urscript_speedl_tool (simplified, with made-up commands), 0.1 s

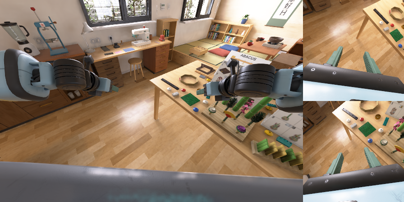R 254 307 363, -6 74 67, 100 0 9, 60. L -204 309 391, 12 74 66, 98 0 -19, 60. Base. Head 3 45. Camera 671, 0 71 70, 100 0 0

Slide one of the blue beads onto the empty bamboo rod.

right: speedl(in_tool([0.000, 0.000, 0.000, 0.00, 0.00, 0.00]), a=5)
right: rq_move(117)
left: speedl(in_tool([0.000, 0.000, 0.000, 0.00, 0.00, 0.00]), a=5)
left: rq_move(117)
set_base([0.143, 0.089, -0.41])
set_head([0.00, 0.00])
